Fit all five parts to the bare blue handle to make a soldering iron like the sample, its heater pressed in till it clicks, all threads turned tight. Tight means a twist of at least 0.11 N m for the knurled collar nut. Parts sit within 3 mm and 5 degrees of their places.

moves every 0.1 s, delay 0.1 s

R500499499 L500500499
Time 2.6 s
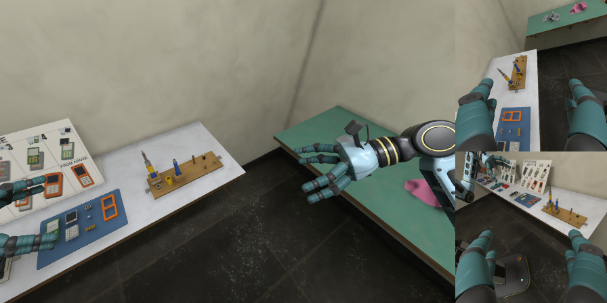C545 R549588321415552506516517597112t519434631i519566631m481566631r481434631e619595254 L409590296559555559554528421112t519566631i519434631m481434631r481566631e406611214 E497545

R500497499 L500497499
R500490499e500491500 L500490499e499491500
R500481499e500482500 L500481499e500482500
R500475499e500475499 L500475499e501475499
R500476498e500475499 L500476498e502475499
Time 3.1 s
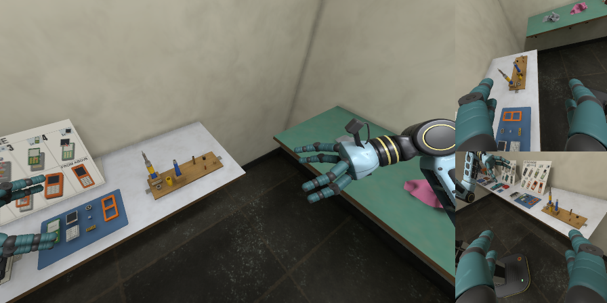C545 R549587321415552505516517597112t519434631i519566631m481566631r481434631e619595254 L409590296559555559554528421112t519566631i519434631m481434631r481566631e406610214 E497545

R500483498e500483499 L500483498e501482499
hold
hold
hold
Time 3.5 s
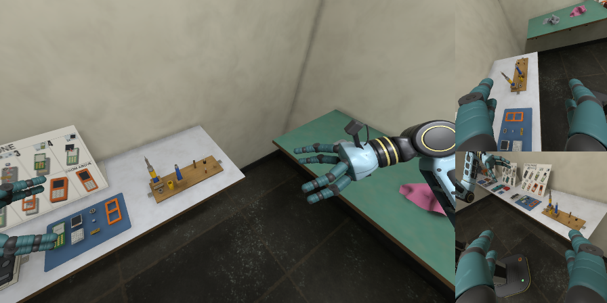C545 R549588321415552506516517597112t519434631i519566631m481566631r481434631e619595254 L409590296559555559554528421112t519566631i519434631m481434631r481566631e406610214 E497545

hold
hold
R501500499 B502501505
B506503516
R500500500 L500500500 B510506531
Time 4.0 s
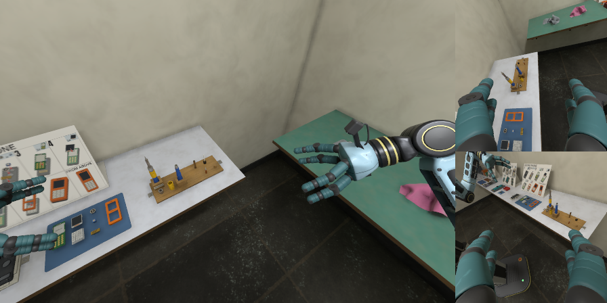C545 R549588321415552506516517597112t519434631i519566631m481566631r481434631e618595254 L409590296559555559554528421112t519566631i519434631m481434631r481566631e406610214 E497545

B515510545
B519512556
B522514565
B524516572
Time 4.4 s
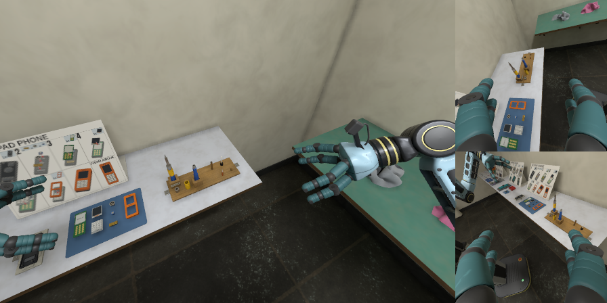C545 R549588321414551506516517597112t519434631i519566631m481566631r481434631e618595255 L409590296558555560554528421112t519566631i519434631m481434631r481566631e406610214 E497545

B525517575
B524516574
B522515570
B521513563
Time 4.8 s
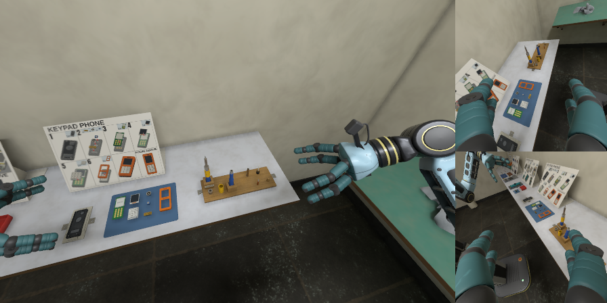C545 R549588321415552505516517597112t519434631i519566631m481566631r481434631e619595254 L409590296559555559554528421112t519566631i519434631m481434631r481566631e406610213 E497545

B518511553
B514509541
B509506527
B504502512
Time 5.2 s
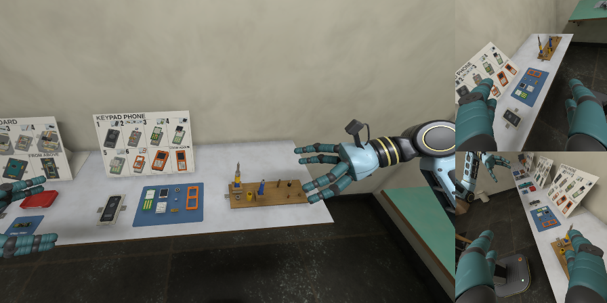C545 R549588320415552505516517597112t519434631i519566631m481566631r481434631e619595253 L409590295559555559554528421112t519566631i519434631m481434631r481566631e407610213 E497545

hold
hold
hold
hold
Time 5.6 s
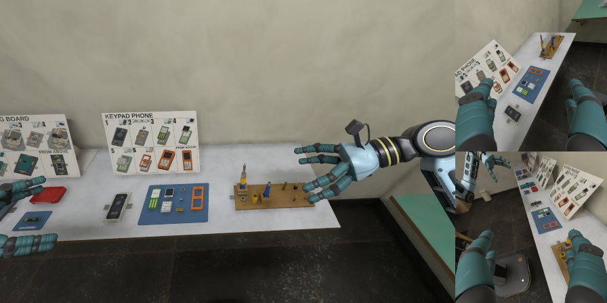C545 R549588321415552506516517597112t519434631i519566631m481566631r481434631e618595254 L409590296559555559554528421112t519566631i519434631m481434631r481566631e406610214 E497545

hold
hold
hold
hold
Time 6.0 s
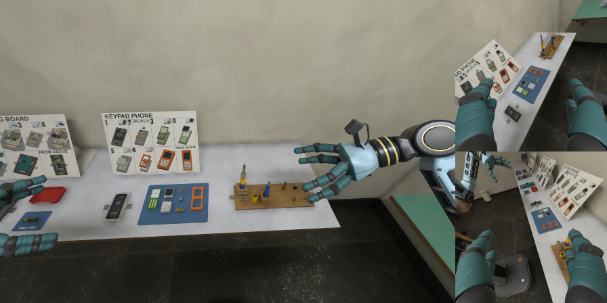C545 R549588321415552505516517597112t519434631i519566631m481566631r481434631e619595254 L409590296559555559554528421112t519566631i519434631m481434631r481566631e406610214 E497545

E493502
E471508
E441517
E416523
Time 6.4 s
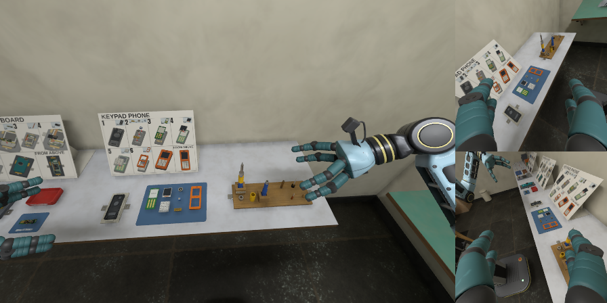C545 R548588321414552504515517597112t519434631i519566631m481566631r481434631e618595256 L408590295558555560555528422112t519566631i519434631m481434631r481566631e406610213 E496545

E410525
E427520
hold
hold
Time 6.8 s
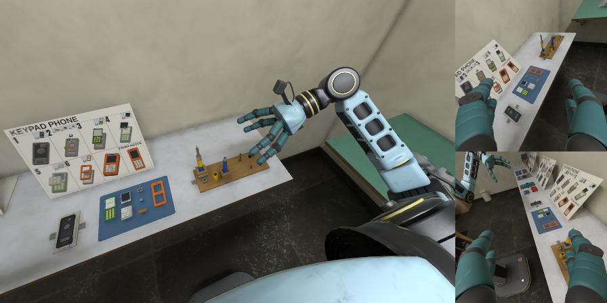C551 R514586332419552474479517596112t519434631i519566631m481566631r481434631e603594296 L393589257533555577580528446112t519566631i519434631m481434631r481566631e420609180 E476551

hold
hold
hold
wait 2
R500501499
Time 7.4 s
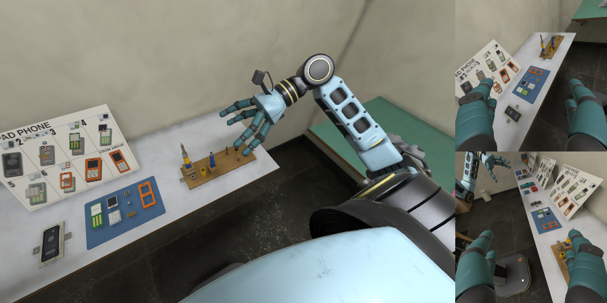C552 R507586333421552468473517595112t519434631i519566631m481566631r481434631e599593303 L391588250527555579583528452112t519566631i519434631m481434631r481566631e424608175 E472552

R500506500499501498500e498502500
R498516500498504493500e496506499
R496529501496507487500e492511499
R493543502495512481500e487516498
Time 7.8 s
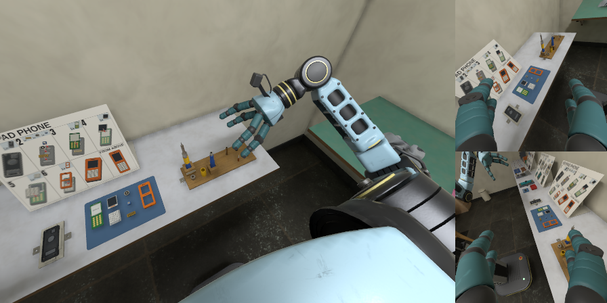C552 R507589333422554469476519595112t519434631i519566631m481566631r481434631e598594303 L391588250527555579583528452112t519566631i519434631m481434631r481566631e424608175 E472552

R491556503495516476500e483520497
R489564504495521472500e478524495
R488567503496526469500e473527494
R487565503499531468500e468528493
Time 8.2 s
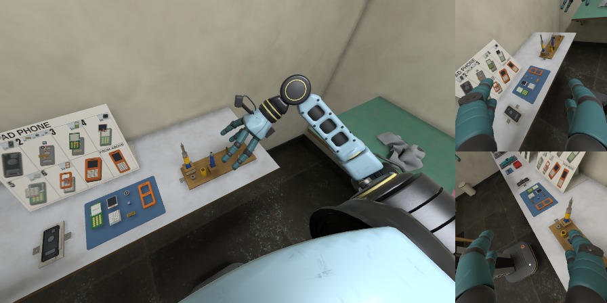C552 R504607335433571478499529596112t519434631i519566631m481566631r481434631e593600302 L391588250527555579583528452112t519566631i519434631m481434631r481566631e424608175 E472552

R485559503502536469500e464529492
R484549504506540472500e461528491
R482535504510543476500e459526491
R481520503513544482500e458523490
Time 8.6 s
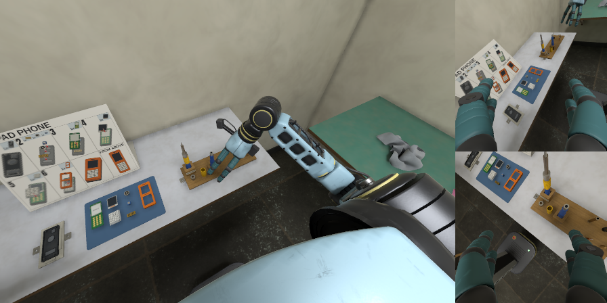C552 R500626337457590500543521588112t519434631i519566631m481566631r481434631e583609299 L391588250527555579583528452112t519566631i519434631m481434631r481566631e424608175 E472552

R481506502516545488500e458520489
R481494501518544494500e459518489
R483485499519541500500e462514489
R485480497518537504500e467511490
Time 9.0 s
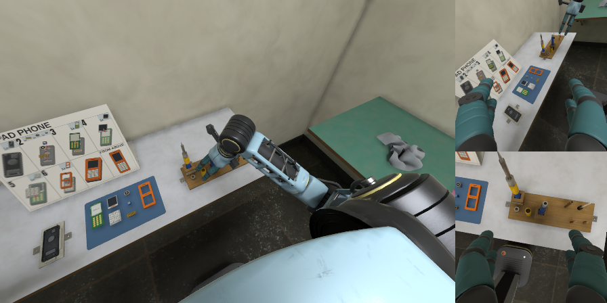C552 R494629339477592531581500559112t519434631i519566631m481566631r481434631e570616296 L391588250527555579583528452112t519566631i519434631m481434631r481566631e425608175 E472552

R488478496516531506500e472508491
R492480496513525507500
R495484496509517506500
R498490497506510504500
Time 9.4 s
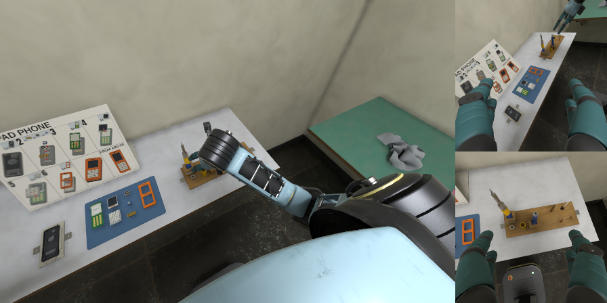C552 R490623338486584552596499528112t519434631i519566631m481566631r481434631e560619293 L391588250527555579583528452112t519566631i519434631m481434631r481566631e425608175 E472552

hold
R501498500
hold
hold
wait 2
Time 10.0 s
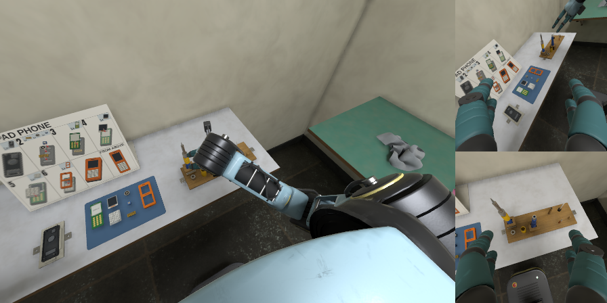C552 R490621338487582556597500523112t519434631i519566631m481566631r481434631e558620292 L391588250527555579583528452112t519566631i519434631m481434631r481566631e425608175 E472552

hold
R502499499
R503499499
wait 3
Rt500506500i500500499m500500499r500500499
Rt500513502i500493502m500493502r500507502
